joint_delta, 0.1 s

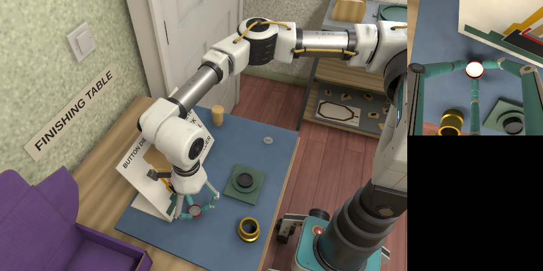R joints 97 -10 -94 69 -87 87 -4, 463 251 36, 0 0 -100, -12 -99 0, 31, tips 0 -22 199, 17 11 199, -20 12 199. Torso joints 272. Camera 244 559 772, 31 -57 -76, -91 -42 -6

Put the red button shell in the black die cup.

R519557513609510512552485t500510498i487492496m513493496
